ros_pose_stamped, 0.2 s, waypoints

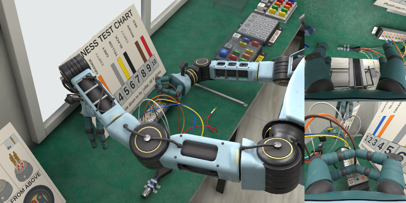R 549 -91 82, 29 96 0, 96 -29 -1, 0, tips 19 -6 107, 19 6 108, -19 5 107, -19 -6 107. L 561 182 173, -31 -14 -94, 21 -97 8, 112, tips 19 66 131, 19 -66 131, -19 -66 131, -19 66 131. Base. Camera 16 854 1121, 36 -61 -70, -85 -52 1
right_pose: {position: {x: 0.5488, y: -0.0913, z: 0.0819}, orientation: {x: -0.569, y: -0.418, z: -0.568, w: 0.423}}
right_gripper: {position: 0.0000}
right_thumb: {thumb_x: 0.0186, thumb_y: -0.0064, thumb_z: 0.1067}
right_index: {index_x: 0.0186, index_y: 0.0064, index_z: 0.1077}
right_middle: {middle_x: -0.0186, middle_y: 0.0052, middle_z: 0.1072}
right_ring: {ring_x: -0.0186, ring_y: -0.0063, ring_z: 0.1074}
left_pose: {position: {x: 0.5607, y: 0.1824, z: 0.1725}, orientation: {x: 0.981, y: 0.097, z: -0.161, w: 0.057}}
left_gripper: {position: 0.1117}
left_thumb: {thumb_x: 0.0186, thumb_y: 0.0661, thumb_z: 0.1311}
left_index: {index_x: 0.0186, index_y: -0.0661, index_z: 0.1311}
left_middle: {middle_x: -0.0186, middle_y: -0.0661, middle_z: 0.1310}
left_ring: {ring_x: -0.0186, ring_y: 0.0661, ring_z: 0.1311}
base: {forward: 0.0000, left: 0.0000, turn_left: 0.000}

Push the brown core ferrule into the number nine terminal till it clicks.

right_pose: {position: {x: 0.5482, y: -0.0928, z: 0.0823}, orientation: {x: -0.569, y: -0.419, z: -0.568, w: 0.422}}
right_gripper: {position: 0.0316}
right_thumb: {thumb_x: 0.0186, thumb_y: -0.0244, thumb_z: 0.1095}
right_index: {index_x: 0.0186, index_y: 0.0261, index_z: 0.1097}
right_middle: {middle_x: -0.0186, middle_y: 0.0260, middle_z: 0.1096}
right_ring: {ring_x: -0.0186, ring_y: -0.0271, ring_z: 0.1099}
left_pose: {position: {x: 0.5604, y: 0.1824, z: 0.1724}, orientation: {x: 0.981, y: 0.097, z: -0.161, w: 0.057}}
base: {forward: -0.0001, left: -0.0001, turn_left: 0.000}
